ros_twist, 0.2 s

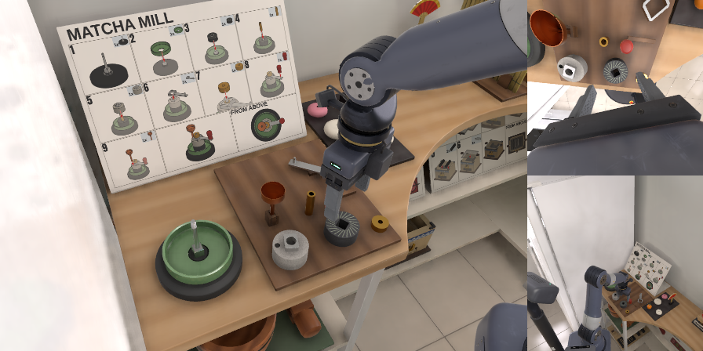R 375 -215 102, 0 1 -100, -56 -83 0, 75. Camera 453 244 596, 8 -70 -71, -99 -14 1

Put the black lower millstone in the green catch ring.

twist: {linear: {x: -0.006, y: -0.009, z: -0.028}, angular: {x: -0.02, y: -0.01, z: -0.01}}
gripper: {position: 0.075}
